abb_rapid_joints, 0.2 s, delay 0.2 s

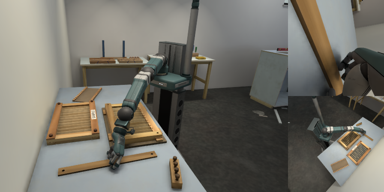R joints -27 89 26 17 -48, 804 366 0, 50 -25 -83, 44 90 0, 30, tips 16 16 107, 16 78 108, 6 44 74. Torso joints 682. Base. Camera 1205 949 617, -67 -64 -37, -71 71 5
MoveAbsJ [-27.2,88.7,26.0,16.9,-48.1], vmax, fine, tool0;
g_MoveTo 30.3;
Set_thumb [15.6,15.7,106.9];
Set_index [16.2,78.2,107.6];
Set_middle [6.2,43.8,73.9];
Set_torso [681.6];
Set_base [0.0,0.0,0.0];

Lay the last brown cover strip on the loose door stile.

MoveAbsJ [-27.2,89.1,25.7,16.9,-48.1], vmax, fine, tool0;
g_MoveTo 22.7;
Set_thumb [16.6,20.7,105.9];
Set_index [16.2,73.2,107.6];
Set_middle [6.2,43.5,73.9];
